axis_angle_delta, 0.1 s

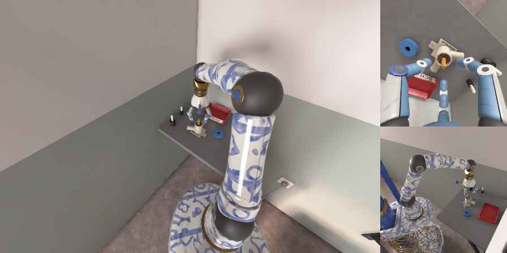R 530 -26 923, 0 -1 -100, 74 68 0, 56, tips 0 -36 146, 31 18 146, -31 18 146. Base. Head -12 48. Camera 17 135 1438, 65 -14 -74, -21 -98 0

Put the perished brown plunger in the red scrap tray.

position: 0.0 0.0 -1.7; rotation: -0.02 0.35 0.94 0.1; gripper: 3.9; thumb: 0.0 0.8 0.0; index: -0.7 -0.4 0.0; middle: 0.7 -0.4 0.0
base: 0.0 0.0 0.0
head: 0.0 -0.2
